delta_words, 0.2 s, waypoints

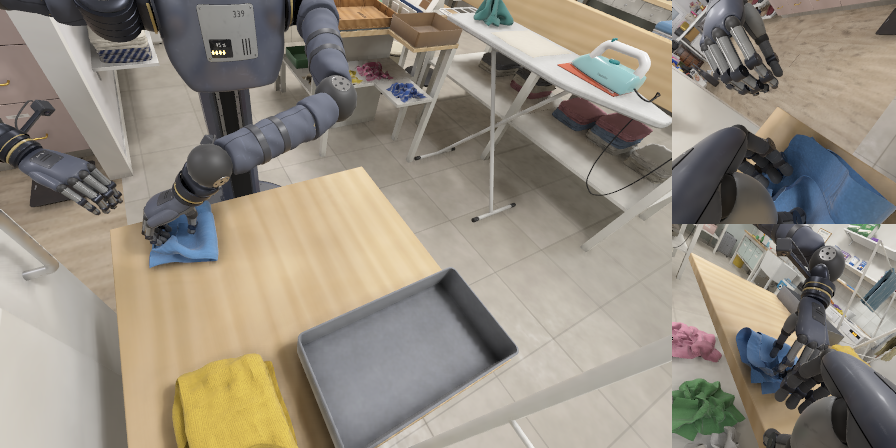R -425 528 447, 35 94 -5, 90 -35 -27, 28, tips 15 25 124, 21 69 125, 4 68 125, -12 69 121, -28 71 109. L -278 564 409, 0 100 0, 99 0 11, 33, tips 15 -22 125, 21 -71 126, 4 -71 125, -13 -72 122, -27 -74 109. Base. Camera 1389, 9 77 63, 99 -12 0

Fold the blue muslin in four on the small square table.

R right 0 ccw 1 open 1t500500500i500500500m500500500r500500500l500500500 L left 2 close 12t500494500i500507500m500505500r500505500l500505500 B500500500
